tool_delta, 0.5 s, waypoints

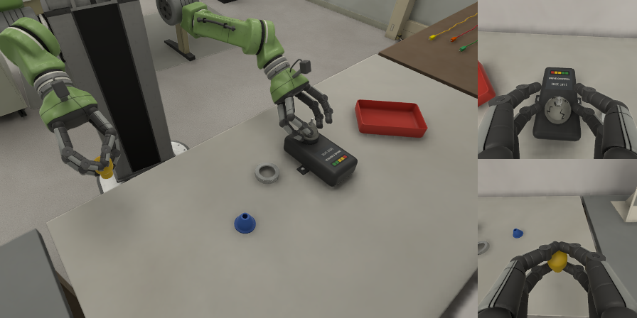R -249 412 384, 52 59 -61, -76 0 -64, 0, tips 20 -2 144, 18 7 146, -18 14 146, -18 -15 146. L 174 484 569, 53 59 -61, -76 0 -65, 51, tips 19 33 146, 18 -33 147, -18 -34 147, -18 33 147. Base. Camera 1354, 0 72 69, 100 1 0

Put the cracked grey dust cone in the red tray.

R501499500500500500500t499518489i500466478m500467482r500535480 L500500500500500500464t500482496i500524494m500525493r500476493 B500501500
